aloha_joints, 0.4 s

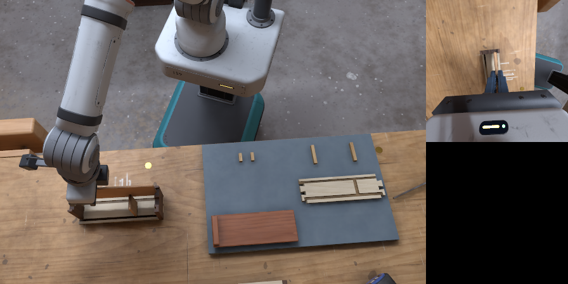R joints 3 26 96 -11 55 -107, 614 -65 117, 6 -16 -98, -94 -35 0, 4. Torso joints 465. Camera 745 256 869, -39 -13 -91, -30 95 0
[0.052, 0.446, 1.679, -0.198, 0.957, -1.875, 0.04, 0.465]

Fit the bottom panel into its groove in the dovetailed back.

[0.052, 0.478, 1.711, -0.208, 0.893, -1.858, 0.00, 0.465]
